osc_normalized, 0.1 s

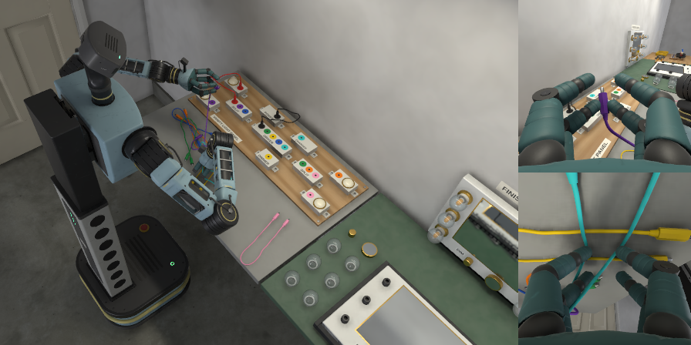R 322 -124 23, -15 34 -93, -91 -41 0, 27, tips 19 -22 131, 19 21 131, -19 23 131, -19 -23 131. L 477 10 274, 57 -82 1, -82 -57 0, 22, tips 19 19 131, 19 -19 131, -19 -12 129, -19 11 129. Base. Camera -333 -1087 1500, 44 44 -79, 77 -64 7

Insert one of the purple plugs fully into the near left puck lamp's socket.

[0.000, 0.000, 0.000, 0.000, 0.000, 0.000, 0.47, 0.000, 0.000, 0.000, 0.000, 0.000, 0.000, 0.000, 0.000, 0.000, 0.000, 0.000, 0.000, 0.046, 0.042, 0.119, -0.038, -0.024, -0.033, 0.60, 0.000, 0.000, 0.000, 0.000, 0.000, 0.000, 0.000, 0.000, 0.000, 0.000, 0.000, 0.000, 0.000, 0.000, 0.000]
